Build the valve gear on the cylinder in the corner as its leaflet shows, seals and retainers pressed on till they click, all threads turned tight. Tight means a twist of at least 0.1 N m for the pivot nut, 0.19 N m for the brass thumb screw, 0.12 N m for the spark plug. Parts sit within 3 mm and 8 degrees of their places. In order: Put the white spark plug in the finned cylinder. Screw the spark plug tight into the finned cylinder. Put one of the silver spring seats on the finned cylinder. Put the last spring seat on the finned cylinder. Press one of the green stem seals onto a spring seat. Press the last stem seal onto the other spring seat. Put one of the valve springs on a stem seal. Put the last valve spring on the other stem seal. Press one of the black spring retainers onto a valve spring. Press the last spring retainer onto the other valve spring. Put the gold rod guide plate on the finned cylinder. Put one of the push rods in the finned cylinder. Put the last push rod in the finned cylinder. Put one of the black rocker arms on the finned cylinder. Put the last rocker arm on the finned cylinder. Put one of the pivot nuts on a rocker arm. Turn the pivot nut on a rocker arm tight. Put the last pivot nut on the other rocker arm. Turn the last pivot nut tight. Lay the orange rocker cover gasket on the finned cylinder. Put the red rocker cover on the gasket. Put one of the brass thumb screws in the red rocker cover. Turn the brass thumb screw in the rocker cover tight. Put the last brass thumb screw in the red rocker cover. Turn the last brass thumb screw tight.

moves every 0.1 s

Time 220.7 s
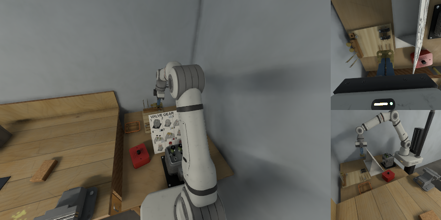C539 R485625415485599505516508402002e513538325

R525472448499496499500
R526481445498497499500
R526488442498497499500
R526497441497498500500
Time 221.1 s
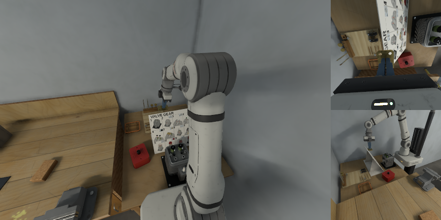C539 R495616392486599503521506402002e519526304

R526505441497498500500
R525513442497498499500
R524519443497499499500
R523524446
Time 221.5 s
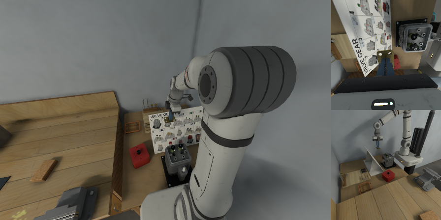C539 R506621367486599500523503403002e523520285

R521527450498500500500
R517526458
R513524467
R509520478499500500500
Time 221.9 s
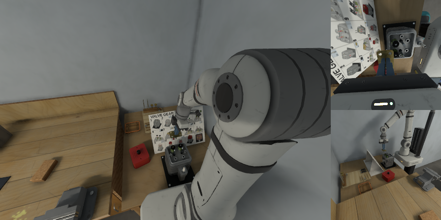C539 R512630351486599498523502403002e525519275

R505516487
R502509494
hold
hold
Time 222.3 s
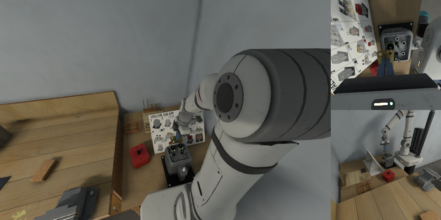C539 R514636345486599498523501403002e525519275

hold
B499500500
B492500500
B481500500
